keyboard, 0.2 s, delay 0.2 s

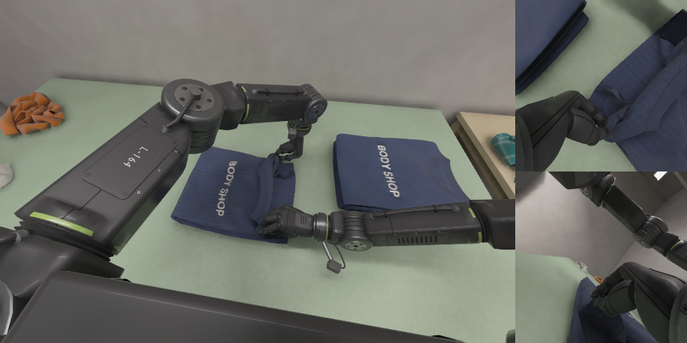R 21 500 177, -70 70 10, -68 -71 17, 0, tips 11 35 103, 19 45 106, 2 44 107, -11 38 102, -23 40 92. L 63 500 415, -71 70 11, -68 -71 17, 1, tips 14 -30 105, 18 -43 106, 7 -44 105, -11 -39 103, -23 -40 92. Base. Head 9 54. Camera 1349, 0 81 58, 100 0 0

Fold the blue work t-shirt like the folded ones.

R> a1 f1 L> f1 x1
